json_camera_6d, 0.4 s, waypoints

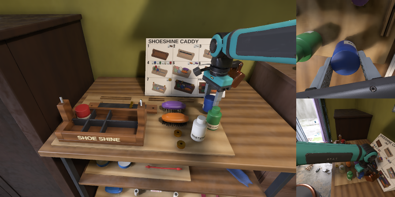R 266 5 642, 1 83 55, -30 -53 80, 50. Camera 1245, -1 -83 -55
{"arm": {"position": [0.266, 0.005, 0.642], "rotation": [-0.953, 0.176, -0.245, -0.302, -0.526, 0.795], "gripper": 0.050}}

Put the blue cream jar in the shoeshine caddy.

{"arm": {"position": [0.253, -0.093, 0.572], "rotation": [-0.953, 0.178, -0.243, -0.301, -0.524, 0.797], "gripper": 0.040}}
